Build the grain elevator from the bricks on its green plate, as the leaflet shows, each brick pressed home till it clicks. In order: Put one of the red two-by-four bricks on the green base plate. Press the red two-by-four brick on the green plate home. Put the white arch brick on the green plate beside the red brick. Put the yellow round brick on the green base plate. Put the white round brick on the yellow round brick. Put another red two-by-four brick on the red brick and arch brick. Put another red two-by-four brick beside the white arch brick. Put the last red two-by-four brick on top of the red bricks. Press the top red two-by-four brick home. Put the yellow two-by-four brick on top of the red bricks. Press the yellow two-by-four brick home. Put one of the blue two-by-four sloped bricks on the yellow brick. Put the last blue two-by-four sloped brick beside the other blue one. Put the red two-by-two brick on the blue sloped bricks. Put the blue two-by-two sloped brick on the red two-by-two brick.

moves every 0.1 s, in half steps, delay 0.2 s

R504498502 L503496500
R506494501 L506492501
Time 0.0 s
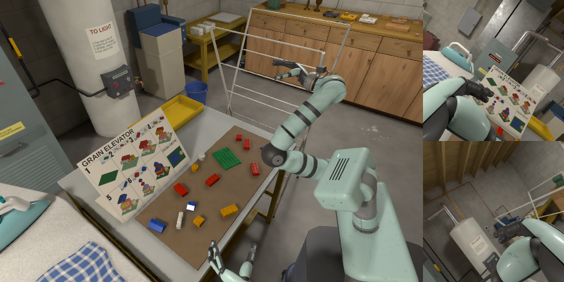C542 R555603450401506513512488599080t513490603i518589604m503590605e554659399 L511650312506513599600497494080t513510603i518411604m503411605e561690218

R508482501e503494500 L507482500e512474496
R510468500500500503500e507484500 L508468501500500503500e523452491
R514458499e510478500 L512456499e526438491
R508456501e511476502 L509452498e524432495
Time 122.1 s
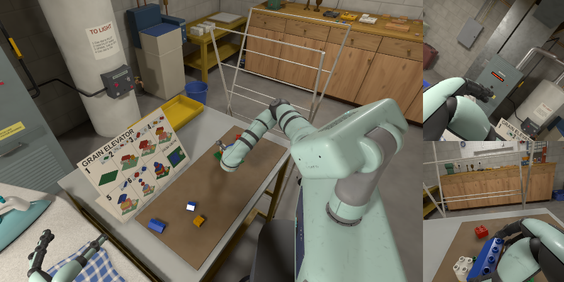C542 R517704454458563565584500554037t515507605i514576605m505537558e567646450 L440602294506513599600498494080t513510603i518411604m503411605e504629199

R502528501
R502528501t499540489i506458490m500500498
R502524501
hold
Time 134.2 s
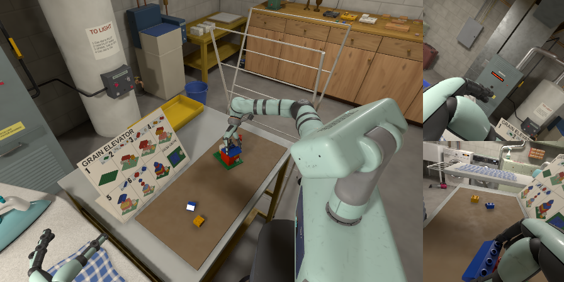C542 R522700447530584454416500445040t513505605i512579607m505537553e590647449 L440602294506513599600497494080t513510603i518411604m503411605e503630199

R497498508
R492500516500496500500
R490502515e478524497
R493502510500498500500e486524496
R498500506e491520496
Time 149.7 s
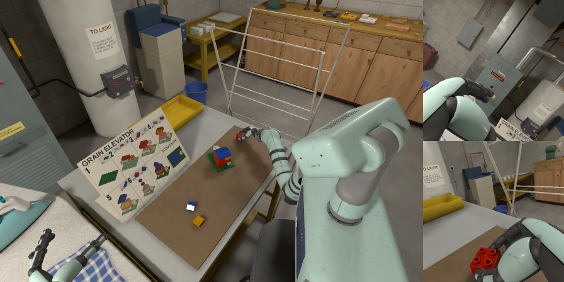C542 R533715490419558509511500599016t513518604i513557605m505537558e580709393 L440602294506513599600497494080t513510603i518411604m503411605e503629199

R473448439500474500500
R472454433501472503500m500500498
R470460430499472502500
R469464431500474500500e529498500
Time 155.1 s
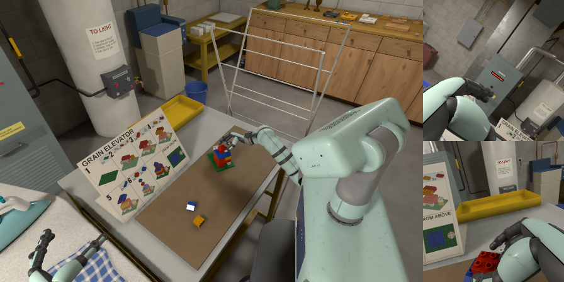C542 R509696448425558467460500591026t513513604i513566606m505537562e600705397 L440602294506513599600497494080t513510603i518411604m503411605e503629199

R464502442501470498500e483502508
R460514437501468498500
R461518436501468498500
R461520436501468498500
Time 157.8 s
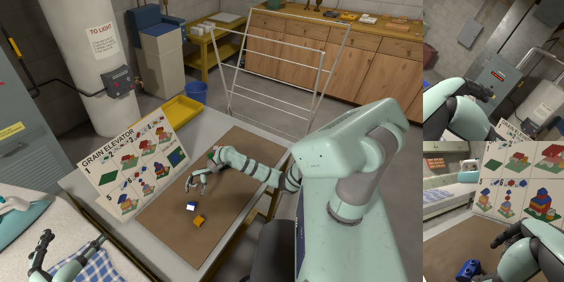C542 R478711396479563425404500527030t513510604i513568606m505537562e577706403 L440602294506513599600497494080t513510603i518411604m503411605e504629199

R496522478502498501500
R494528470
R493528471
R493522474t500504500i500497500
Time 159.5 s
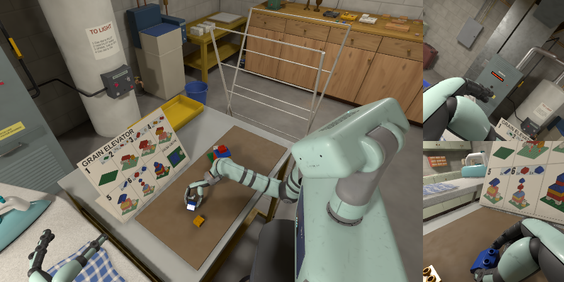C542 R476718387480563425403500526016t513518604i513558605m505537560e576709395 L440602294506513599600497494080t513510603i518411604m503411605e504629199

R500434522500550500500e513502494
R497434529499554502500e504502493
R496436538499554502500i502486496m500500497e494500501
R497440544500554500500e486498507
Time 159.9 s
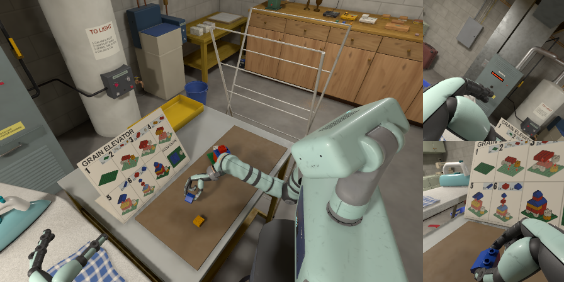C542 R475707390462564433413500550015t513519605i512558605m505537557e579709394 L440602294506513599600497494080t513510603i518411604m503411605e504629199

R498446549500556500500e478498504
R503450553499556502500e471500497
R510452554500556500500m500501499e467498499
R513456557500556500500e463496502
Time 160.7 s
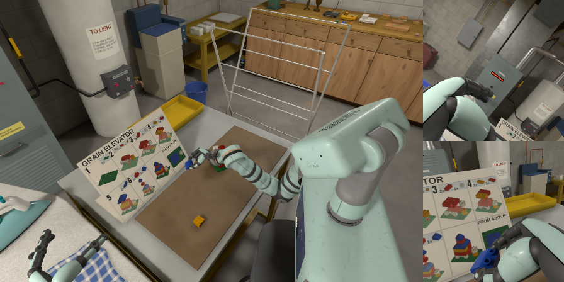C542 R476684414424563485481500598016t513519605i512558605m505538553e568708394 L440602294506513599600497494080t513510603i518411604m503411605e504629199

R546482550501554498500e474496499
R551488546501556498500e474498488
R555494544501556498500e477500470
R560502540499556497500t500514496m500500499e481502463
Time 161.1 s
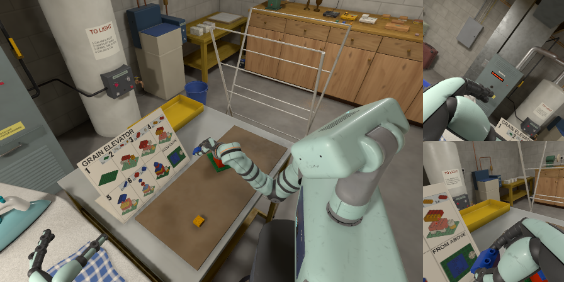C542 R484679427424563517522500597016t513519605i512558605m505538553e562707394 L440602294506513599600497494080t513510603i518411604m503411605e504629199

R562510534499556497500e484502458
R562518529498556499500e487504458
R560528525498554499500
R554534519499552497500
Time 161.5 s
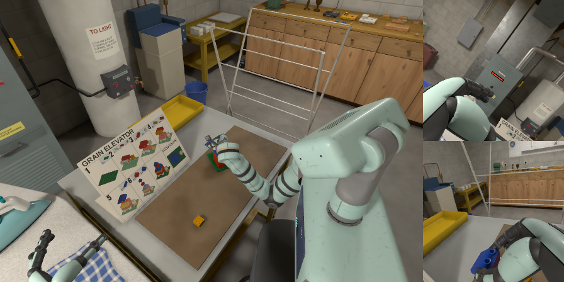C542 R498679437438563548561500579016t512519604i512558605m505538553e559707387 L440602294506513599600497494080t513510603i518411604m503411605e504629199

R539536514499544497500
R524538511499534497500e496500485
R513530506499522497500
R507520504498512499500e501500503
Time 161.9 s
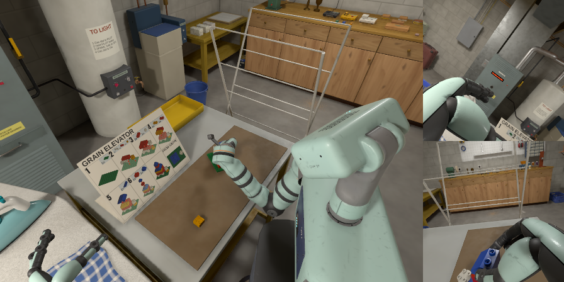C542 R510686442460563567586500551016t512519604i512558605m505538552e557708379 L440602294506513599600497494080t513510603i518411604m503411605e504629199

R503510502
hold
R502498501500500500500
hold
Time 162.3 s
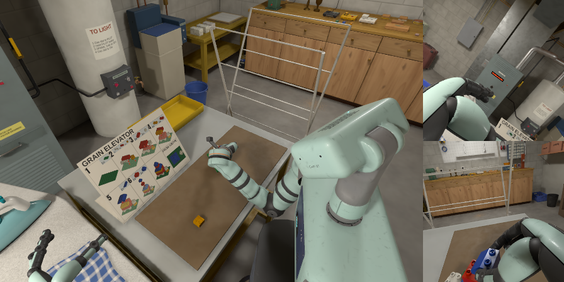C542 R511691443469563571591500541016t512519604i512558605m505538552e558708379 L440602294506513599600497494080t513510603i518411604m503411605e504629199

R501498503
R497500512
R493504522e487496501
R492504519
R496502514
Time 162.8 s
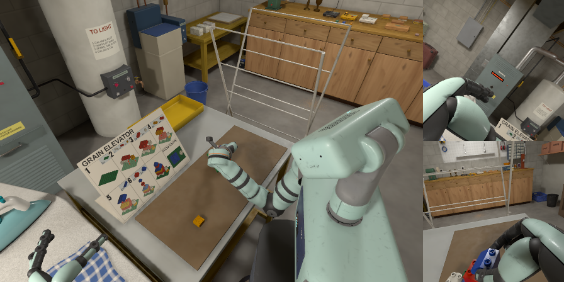C542 R511691444469563571591499540016t512519604i512558605m505538552e557708380 L440602294506513599600497494080t513510603i518411604m503411605e504629199

R499502509
R499504504
R501506503
R502506501
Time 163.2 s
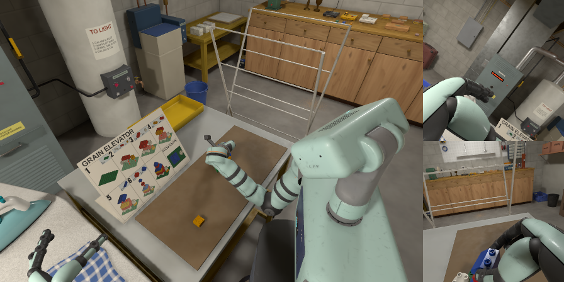C542 R509692447469563571591499540016t512519604i512558605m505538552e556707380 L440602294506513599600497494080t513510603i518411604m503411605e504629199

R502506501
R502506501
hold
hold
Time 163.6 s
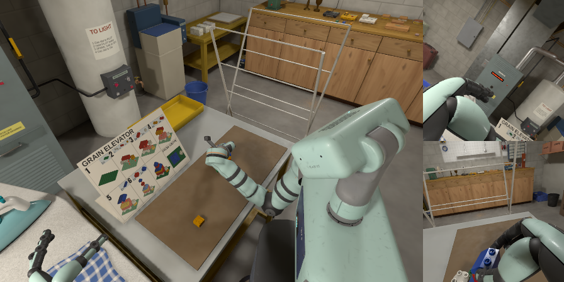C542 R509693447469563571591499540016t512519604i513558605m505538552e556708380 L440602294506513599600497494080t513510603i518411604m503411605e504629199

R502506504t500517496i503482495m500500501
R502510504t502529489i505471488
R501514503t503537483i506464481
R501516503
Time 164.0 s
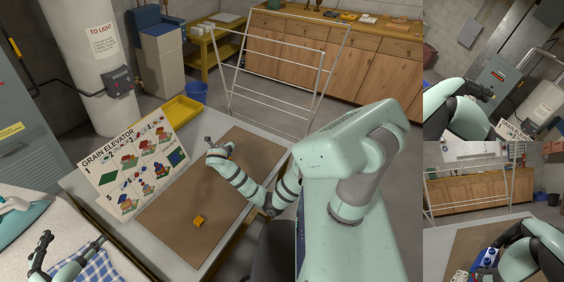C542 R509694447469563571591499541015t514519604i514558605m505538553e557708380 L440602294506513599600497494080t513510603i518411604m503411605e503629199

R502518504t502537483i506463481
R502520504m500500499
R501518506t502537483
R501516506t500529489i503471487
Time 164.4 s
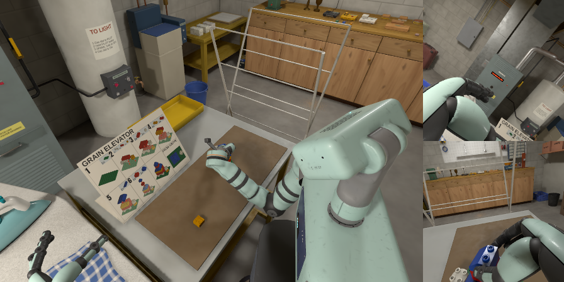C542 R509696446469562572591499541014t516520604i514557605m505538553e558708379 L440602293506513599600498494080t513510603i518411604m503411605e503629199

R501512506t499510498i500489498m500500501
R500506507t499500500i500501500m500500501
R500500507t498499500i500501500
R501494506t499498500i501502500
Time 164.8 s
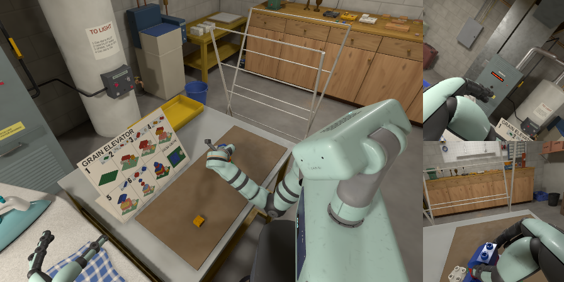C542 R509697446469563571591499541015t518519604i514558606m505538553e559708379 L440602294506513599600497494080t513510603i518411604m503411605e503629199

R501484503t499498500i500502500
R503478499t499494500i500505500m500500501
Rt498494500i499507500m500499504
Rt497496500i499505500m500499506
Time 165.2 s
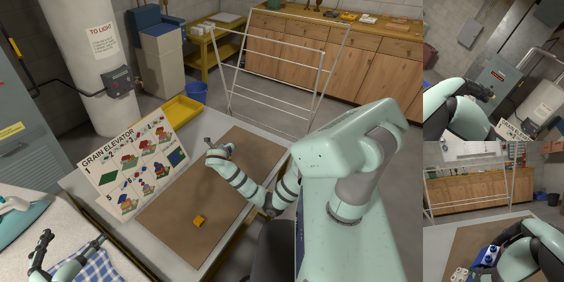C542 R509695447469563571591499541020t517517604i514561606m505538553e557708379 L440602294506513599600497494080t513510603i518411604m503411605e504629199

R502498501t497499500i499502500m500499506
Rm500500505
R503496502i499499500
R503486502m500500502
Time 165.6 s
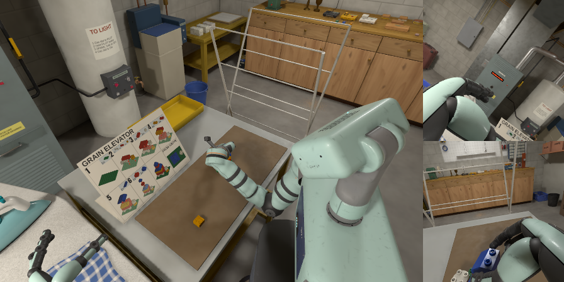C542 R509694447469563571591499541026t514512604i514566606m505536559e556708379 L440602294506513599600497494080t513510603i518411604m503411605e504629199

R504474498e487496508
R507454490e479494506
R512434479t499498500i500503500e471490497
R520428458t499492500i500508500e473490494
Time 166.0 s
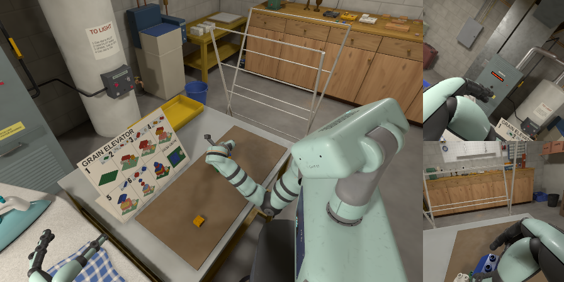C542 R509691447469563571591499541026t513512604i513565606m505536562e555707380 L440602294506513599600497494080t513510603i518411604m503411605e504629199

R529428442t499487500i500514500e478492493
R532432434t500483500i500517500e476490489
R532438434t500483499i500516498e472488481
R527448446e471486471
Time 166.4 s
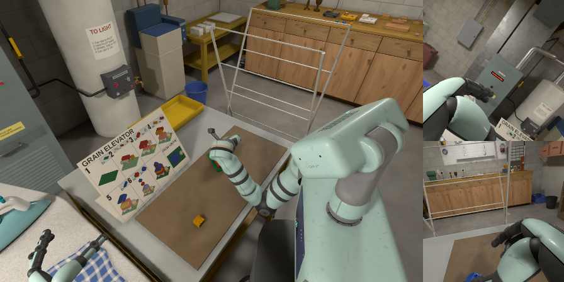C542 R514674436468563571591500541039t512504605i512575606m505536562e550705379 L440602294506513599600497494080t513510603i518411604m503411605e504629199

R520460458e475488469
R512476474e484492480
R507490490e492496490
hold
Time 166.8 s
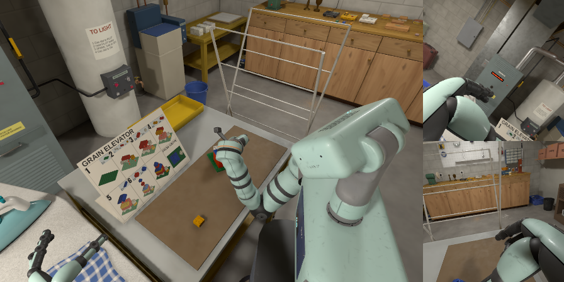C542 R519664424468563571591500541059t512490603i512588604m505536562e544703373 L440602294506513599600497494080t513510603i518411604m503411605e504629199

R503498502
hold
hold
hold
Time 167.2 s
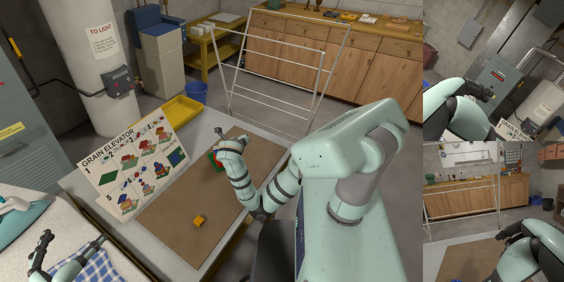C542 R519663424469563571591499541060t512490603i512588604m505536562e543702372 L440602294506513599600497494080t513510603i518411604m503411605e504629199

hold
hold
hold
hold
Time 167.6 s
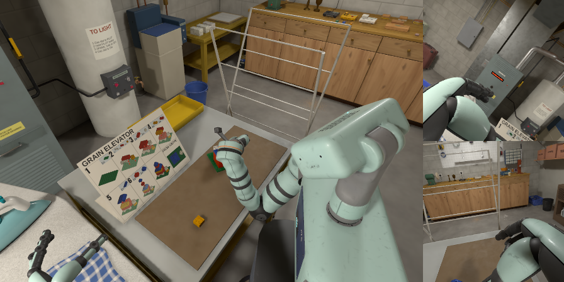C542 R519663424469563571591499541060t512490603i512588604m505536562e543702372 L440602294506513599600497494080t513510603i518411604m503411605e504629199

hold
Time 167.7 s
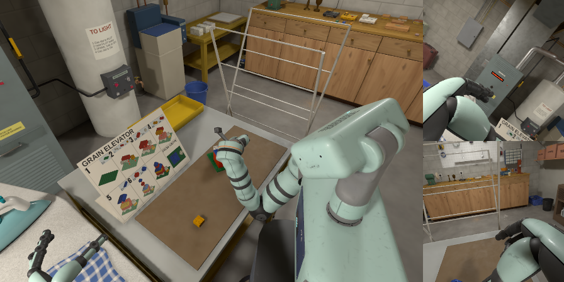C542 R519663424469563571591499541060t512490603i512588604m505536562e543702372 L440602294506513599600497494080t513510603i518411604m503411605e504629199

hold
hold
hold
hold
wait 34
done
